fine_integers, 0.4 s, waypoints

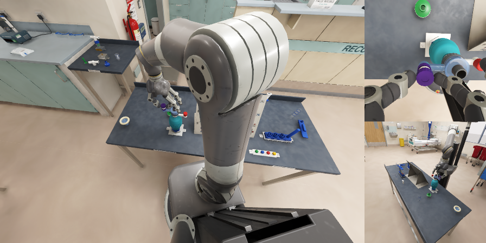R 490 149 263, -3 -5 -100, -35 -94 5, 27, tips 0 -27 176, 30 94 176, 0 23 178, -30 96 176. Base. Camera 10 142 781, 55 -12 -82, -21 -98 0
49048,14890,26307,30411,-5492,-283,2704,0,-2716,17576,3034,9407,17585,0,2318,17789,-3034,9560,17569,0,0,0

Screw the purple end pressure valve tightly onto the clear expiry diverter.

49056,14702,26357,30400,5443,139,3286,0,-2955,17574,3034,11277,16550,0,2718,17789,-3034,11315,16643,-10,0,-1
